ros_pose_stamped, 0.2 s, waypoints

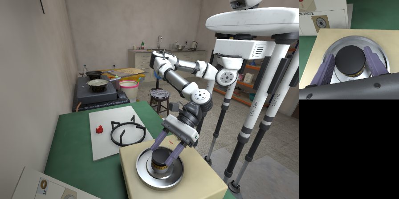R 753 194 134, 77 13 -63, 19 -98 2, 57. Base. Camera 937 440 471, -43 -79 -44, -88 47 3
pose: {position: {x: 0.7530, y: 0.1942, z: 0.1336}, orientation: {x: -0.897, y: -0.088, z: -0.432, w: 0.033}}
gripper: {position: 0.0569}
base: {forward: 0.0000, left: 0.0000, turn_left: 0.000}

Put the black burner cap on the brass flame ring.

pose: {position: {x: 0.7529, y: 0.1942, z: 0.1289}, orientation: {x: -0.895, y: -0.087, z: -0.436, w: 0.034}}
gripper: {position: 0.0470}
base: {forward: -0.0001, left: 0.0001, turn_left: 0.000}
